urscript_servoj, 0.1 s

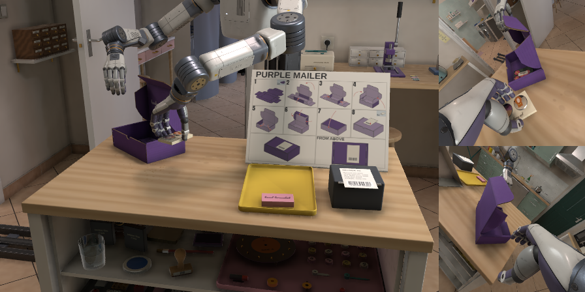R joints 43 37 -49 92 78 -57 -27, 568 -97 163, 1 18 -98, 47 87 17, 78, tips 15 0 124, 21 93 125, 4 93 125, -12 94 122, -28 95 107. L joints 63 48 -75 55 117 -70 -76, 594 339 120, -11 -3 -99, -30 95 0, 50, tips 15 -13 125, 21 -77 126, 4 -78 125, -13 -77 121, -27 -74 109. Torso joints 799. Base. Camera 1188 1451 541, -52 -78 -34, -83 56 -1
servoj([0.7540, 0.6464, -0.8555, 1.6071, 1.3562, -0.9923, -0.4707]) # right
rq_move(47) # right
set_thumb([0.015, 0.000, 0.124]) # right
set_index([0.021, 0.093, 0.125]) # right
set_middle([0.004, 0.093, 0.125]) # right
set_ring([-0.012, 0.094, 0.122]) # right
set_little([-0.028, 0.095, 0.107]) # right
servoj([1.1008, 0.8362, -1.3004, 0.9645, 2.0394, -1.2145, -1.3293]) # left
rq_move(122) # left
set_thumb([0.015, -0.013, 0.125]) # left
set_index([0.021, -0.077, 0.126]) # left
set_middle([0.004, -0.078, 0.125]) # left
set_ring([-0.013, -0.077, 0.121]) # left
set_little([-0.027, -0.074, 0.109]) # left
set_torso([0.799])
set_base([0.000, 0.000, 0.0000])

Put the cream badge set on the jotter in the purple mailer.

servoj([0.7531, 0.6473, -0.8550, 1.6081, 1.3572, -0.9916, -0.4712]) # right
rq_move(46) # right
set_index([0.020, 0.094, 0.125]) # right
servoj([1.1596, 0.6499, -1.3208, 0.7564, 2.0202, -1.3720, -1.5210]) # left
rq_move(161) # left
set_thumb([0.015, -0.031, 0.122]) # left
set_index([0.021, -0.067, 0.124]) # left
set_middle([0.004, -0.072, 0.124]) # left
set_ring([-0.013, -0.074, 0.121]) # left
set_little([-0.028, -0.074, 0.109]) # left
set_base([0.000, 0.000, -0.0002])
